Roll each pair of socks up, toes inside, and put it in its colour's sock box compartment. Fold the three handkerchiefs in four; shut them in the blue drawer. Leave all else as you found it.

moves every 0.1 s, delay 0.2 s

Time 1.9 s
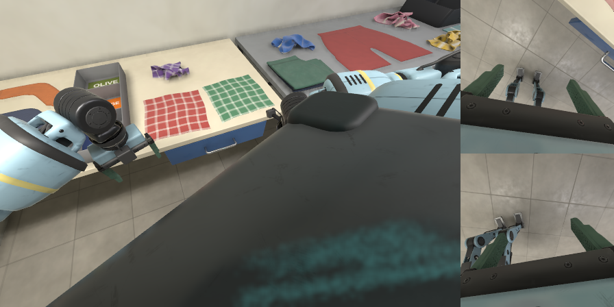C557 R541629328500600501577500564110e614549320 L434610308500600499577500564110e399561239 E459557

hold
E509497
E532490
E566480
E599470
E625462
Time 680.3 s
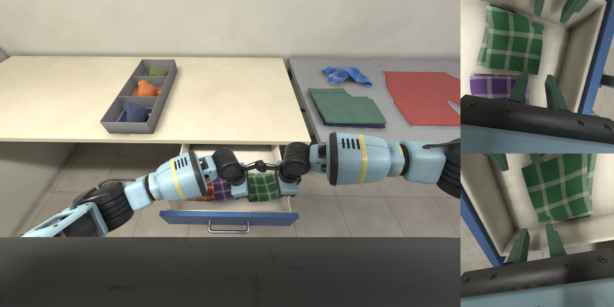C554 R545649313498600499501501600029e610563284 L520652311541591496498496400029e426598282 E500554

hold
R500499500501500500500 L499499500
R499494499502500500500 L497492500501500501500
R498488497503500501500 L494483501502499502503
R497481495505500501500 L489474501504499502500
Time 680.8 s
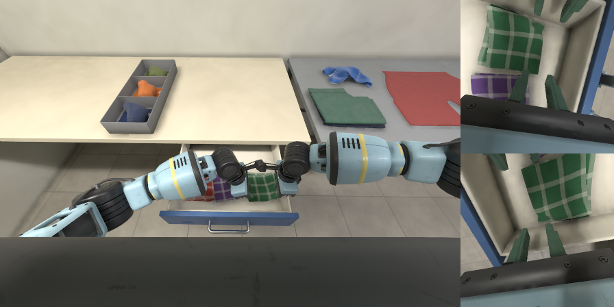C554 R545648313498600501501499600029e610563284 L519651311540592496498497400029e426598282 E500554

R496477494506500501500 L484469500504500503500
R494479492507500502500 L481469500504500503500
R492484490507500502500e506493497 L479472500504500503500
R492490489508500502500e504497498 L477477499504500504500
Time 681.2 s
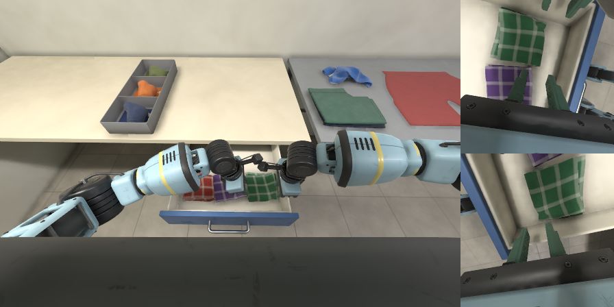C554 R543640310496599509501491600029e614559282 L513638311537593502499503400032e420593285 E500554

R491495488509499502503e503502498 L475479500504500504503
R490499484509499502500 L471483499504500503500
R488499482510499503500 L468483499505500503500
R487499480510499503500 L465486498505499504500
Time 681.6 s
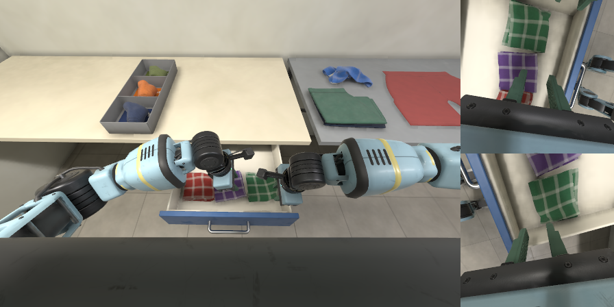C554 R539637304493597522501478598032e615560281 L502629311532594509499510400035e410589285 E500554

R486499479510500503500 L464487498504499504500
R485498480510500502500 L463488498504500503500
R485499480510499502500 L462489499505500503504e467485488
R485499480510499503500 L462491498505500503500
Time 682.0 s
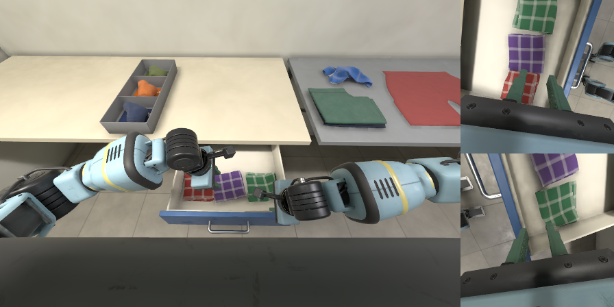C554 R533636296489592537501463593032e613566280 L487623311527595516499517401035e398584282 E500554

R485499481510499503500 L463491498504499503505
R486501483511498503500 L462493497504499503500
R485503483512498503500e482523500 L461493497504500503500
R485505483512498503500 L461494497504500502500
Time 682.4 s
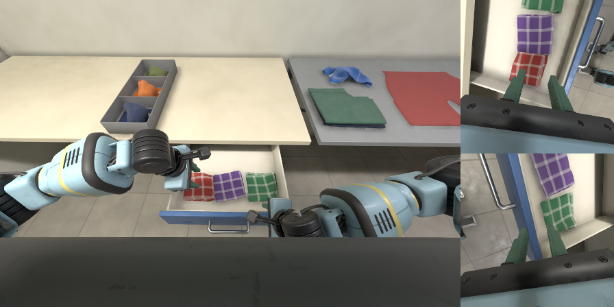C554 R527636289486586548501451587032e609573281 L472620310524595522499523403040e387580278 E500554

R484506484512498503500 L461494497505499502503
R485508485512498502500 L462495496505499502500
R484509485512498503500 L464495497504499503500
R484510486512498503500e481528488 L468496498504499503500
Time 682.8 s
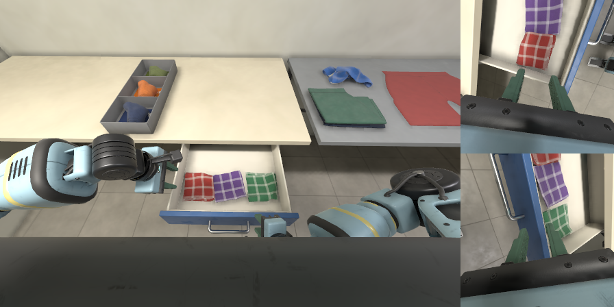C554 R519639281480574564501435576032e599586279 L453617309520593530499530405043e370572264 E500554

R483511487512498502500e485531482 L471496498504500502500
R481513488513497502500e486534474 L474497497504500502500
R480515488514497502500e488535469 L476497497503499502500
R480517488514498502500e488532466 L479498498503499501500
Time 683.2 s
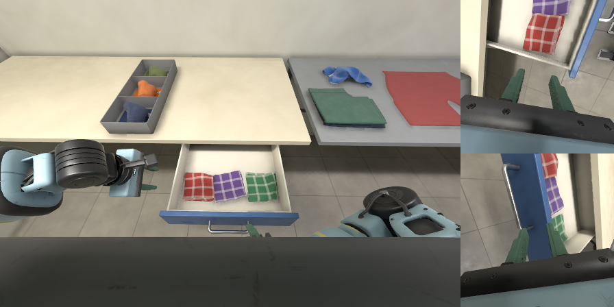C554 R513643276476562574501424564032e593596275 L442615308517592535499535406043e364566256 E500554

R481519489515498502500e489528465 L480498498503500501500
R486520494515498501500e492522469 L481499498503500501500
R491521498513498501500e495516476 L483500499503499501500
R494518505510498501500e495509487 L486499500502499501500
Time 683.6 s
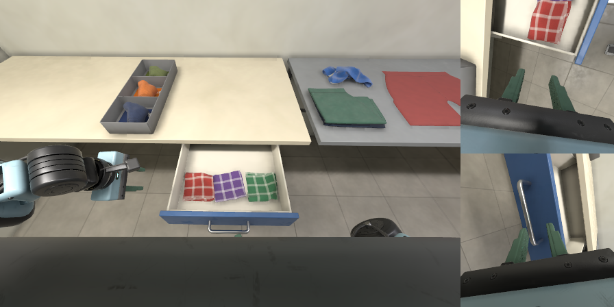C554 R504652272472542586501410544032e587612258 L432615307515591540499540408043e357559245 E500554

R495514510507499500500 L490500500501500501500
R497508509 L495501500501500500500
hold
hold
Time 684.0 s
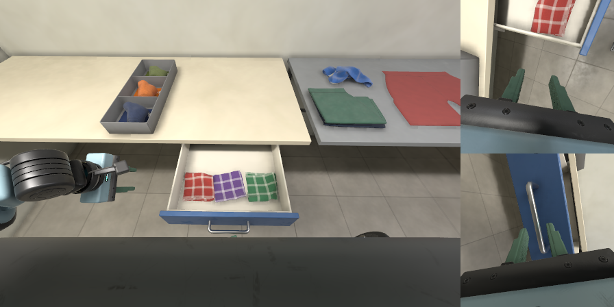C554 R502658274471532590500406534032e585614254 L427614307514590542499542409043e356556241 E500554

R501500500500500500500
R500501501
R499502503
R497502506
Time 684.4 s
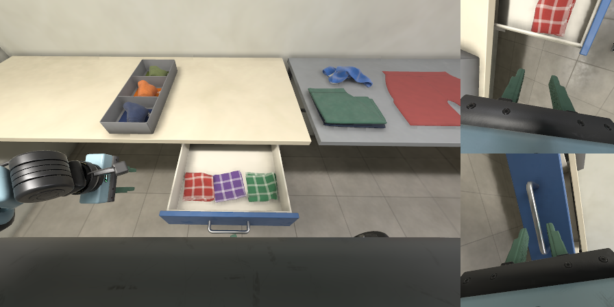C554 R502658275471532590500406534032e584614254 L427614307515589542499543410043e356555241 E500554

R496503511
R495504514
R495505515
R495505514500500501496
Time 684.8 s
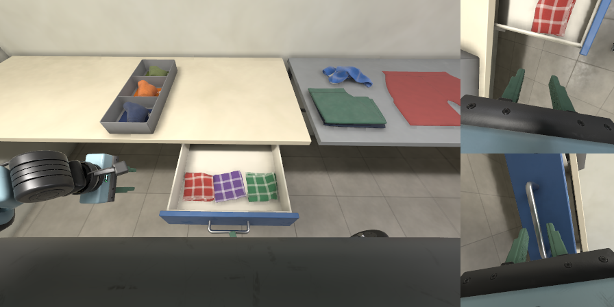C554 R501659278471532590500406534032e584614255 L427614307515589542499543410043e356555241 E500554

R496504511
R497503508
R498501504
hold
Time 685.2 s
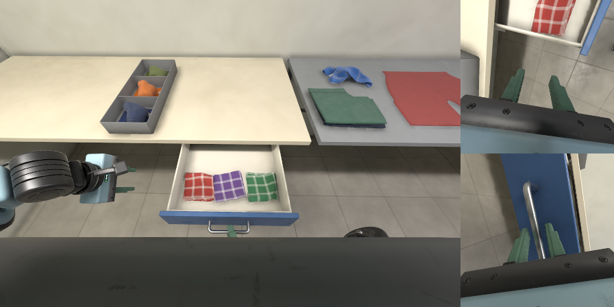C554 R499661284470532590501406534028e582614257 L427614307515589542499543410043e356555241 E500554

R500500500
Re498498504
hold
hold
R500501500499500499472 L500500500
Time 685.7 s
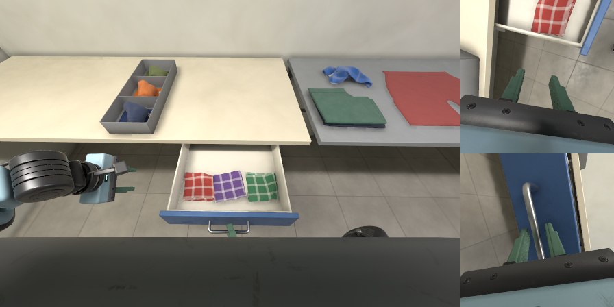C554 R498661284470532590501406534028e581613258 L427614307515589542499543410043e356555241 E500554

R500500500
R500499500500500500500
hold
hold
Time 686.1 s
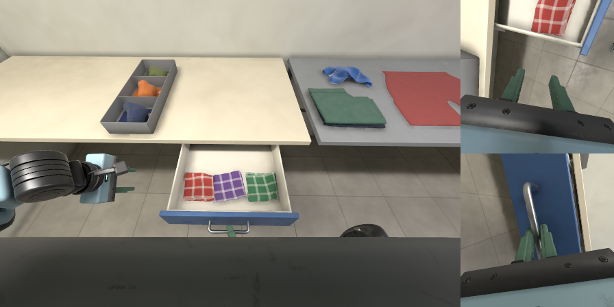C554 R498661284471533590500406535012e581613259 L427614307515590542499543410043e356555241 E500554

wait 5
R500499501
R500499503
R500499506
R501499511
R501499518
R501499523
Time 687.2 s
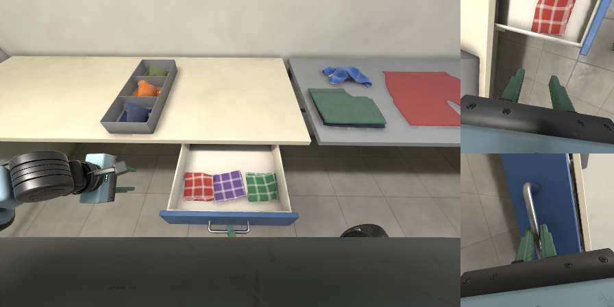C554 R498661285470533590500406535012e581613259 L427614307515589542499543410043e356555241 E500554

R501499525
R501499528
R501499530
R501499532
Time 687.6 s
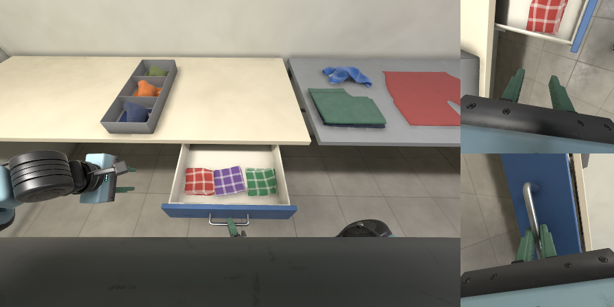C554 R499661292470533589500406535012e582611261 L427614307515589542499543410043e356555241 E500554

R500499532
R500500533
R500500532
R500500532
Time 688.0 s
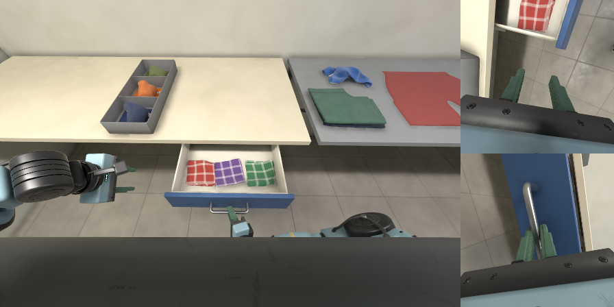C554 R499661303470533589500406535012e583609265 L427614307514589542499543410043e356555241 E500554

R500500532
R500500532
R500500532
R500500532
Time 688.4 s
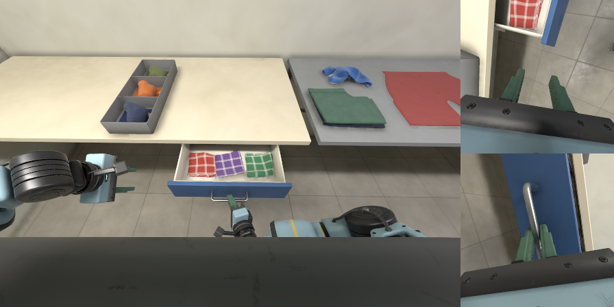C554 R499661316470533590501406535012e583606269 L427614307514589542499543410043e356555241 E500554

R500500532
R500500532
R500501532
R500501532
